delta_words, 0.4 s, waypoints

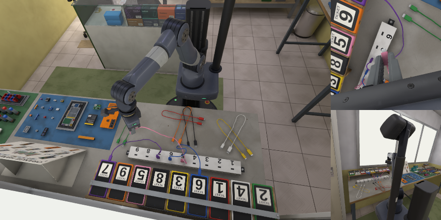R -201 682 340, -10 98 -15, -50 8 86, 12. Base. Camera 908, -7 84 54, 100 8 0

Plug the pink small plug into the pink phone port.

R right 29 down 40 near 73 tipnear 4 ccw 33 tipleft 6 close 12 B500500500
